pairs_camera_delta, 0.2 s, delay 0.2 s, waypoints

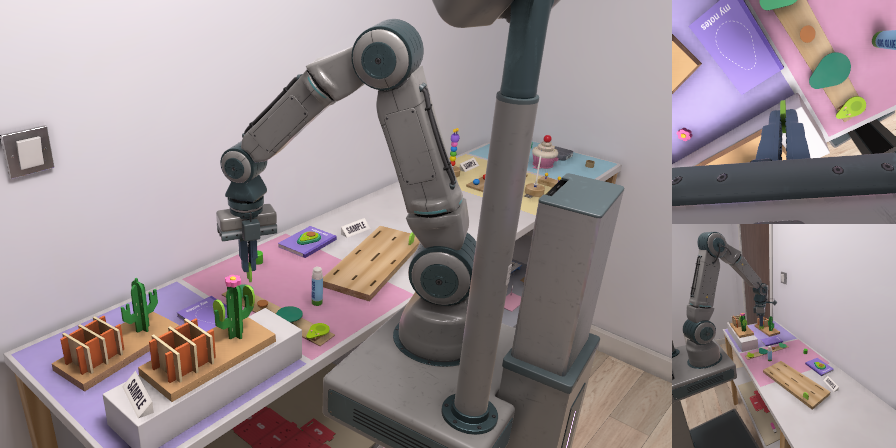R -178 82 1322, -2 89 45, 94 -14 33, 4. Base. Camera 831, 2 -90 -45

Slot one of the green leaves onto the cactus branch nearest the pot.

position x=-94 y=+4 z=-38 rotation rx=+0.3 ry=-16.0 rz=-7.8 grip=-4 | base forward=+0 left=+0 turn_left=+0.0
